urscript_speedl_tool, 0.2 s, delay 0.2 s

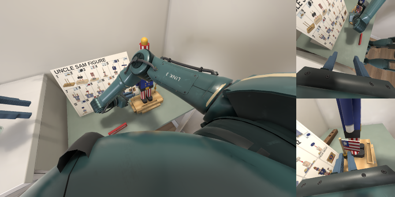R -101 468 406, 63 39 67, 73 -1 -68, 13. L -426 292 184, 44 82 35, 62 1 -79, 51. Base. Head -29 52. Camera 575, 0 78 62, 100 0 0

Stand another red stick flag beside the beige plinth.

speedl(in_tool([-0.020, 0.000, 0.009, -0.03, -0.03, 0.04]), a=5) # right
rq_move(253) # right
speedl(in_tool([0.000, 0.000, 0.000, 0.00, 0.00, 0.00]), a=5) # left
rq_move(137) # left
set_base([0.000, 0.000, 0.00])
set_head([0.00, 0.00])
